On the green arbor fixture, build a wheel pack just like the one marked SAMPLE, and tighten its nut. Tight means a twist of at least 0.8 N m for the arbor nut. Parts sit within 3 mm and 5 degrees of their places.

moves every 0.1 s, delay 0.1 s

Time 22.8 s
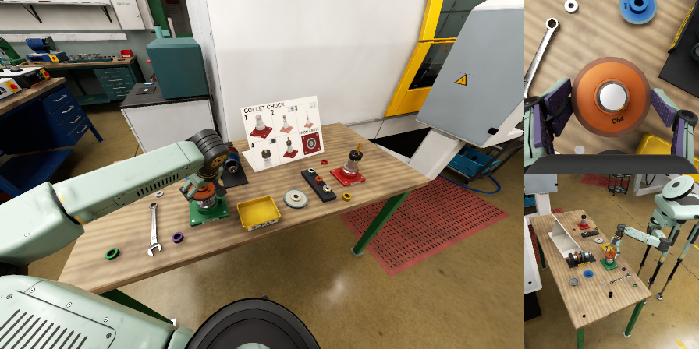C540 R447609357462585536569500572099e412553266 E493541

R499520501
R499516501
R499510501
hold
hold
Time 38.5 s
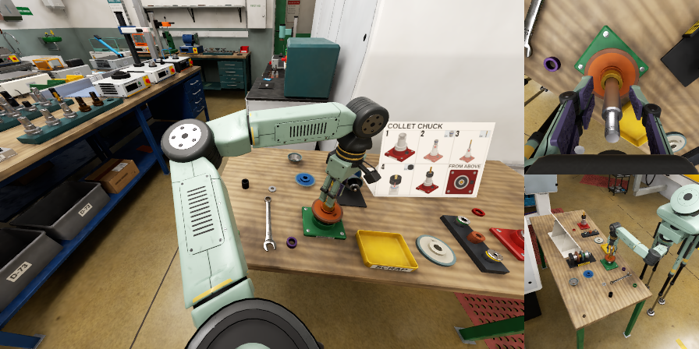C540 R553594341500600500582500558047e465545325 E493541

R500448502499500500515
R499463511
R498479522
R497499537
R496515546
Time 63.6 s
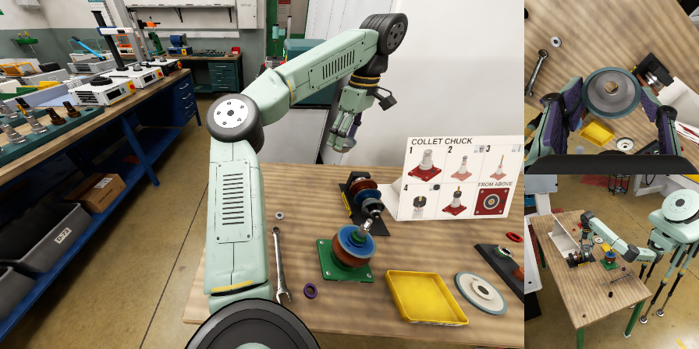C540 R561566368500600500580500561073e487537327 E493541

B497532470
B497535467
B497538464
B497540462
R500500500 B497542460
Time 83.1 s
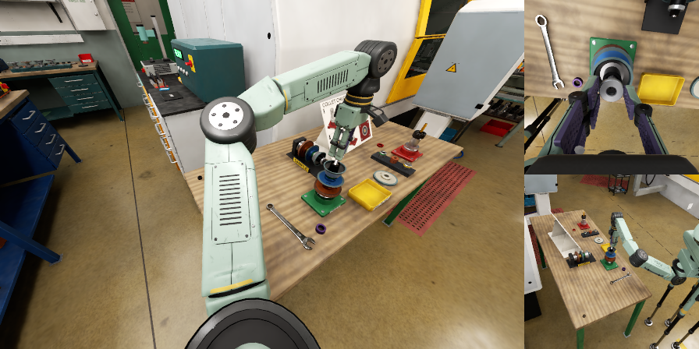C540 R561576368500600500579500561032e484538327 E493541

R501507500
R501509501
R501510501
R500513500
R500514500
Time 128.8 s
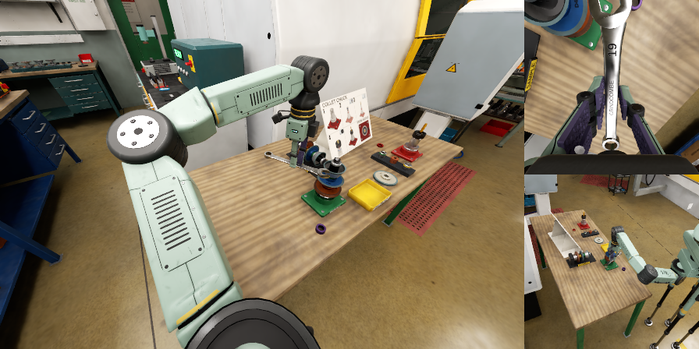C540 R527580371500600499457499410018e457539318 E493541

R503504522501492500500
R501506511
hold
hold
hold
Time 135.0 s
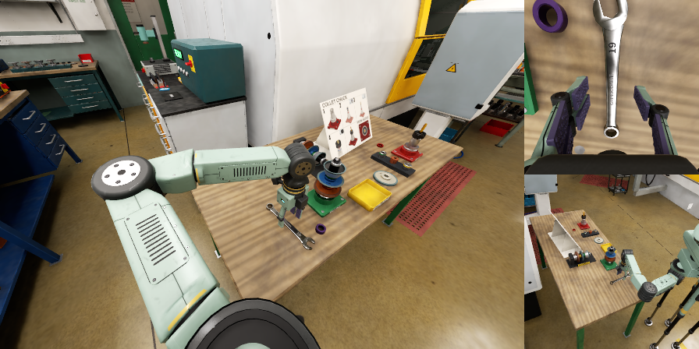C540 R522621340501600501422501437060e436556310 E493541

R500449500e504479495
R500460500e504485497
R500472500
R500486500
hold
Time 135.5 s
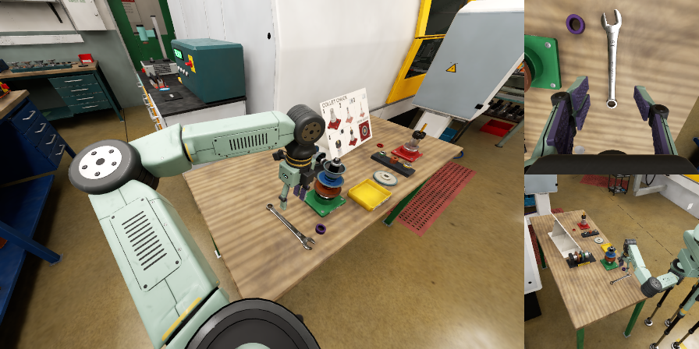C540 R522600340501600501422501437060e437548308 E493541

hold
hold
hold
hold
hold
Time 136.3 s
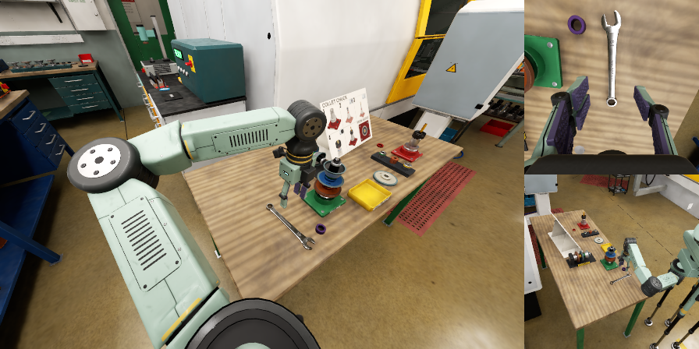C540 R522600340501600500422501437060e437548308 E493541

done
